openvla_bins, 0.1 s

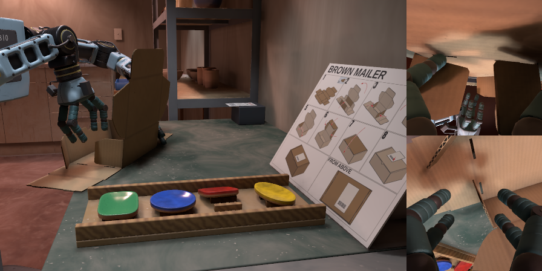R -285 -11 902, 22 92 32, 47 -39 79, 56, tips 19 -36 131, 19 36 131, -19 36 131, -19 -36 131. L -221 6 1159, -27 78 -57, 96 15 -25, 112, tips 19 95 113, 19 -41 129, -19 -97 110, -19 97 111. Base. Camera 306, 0 -97 -24

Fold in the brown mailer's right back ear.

124 128 125 140 146 141 127 128 128 128 128 128 128 128 128 128 128 128 128 128 128 128 128 128 128 255 128 128 128 128 129 129 128 128 128 128 126 129 128 128 128
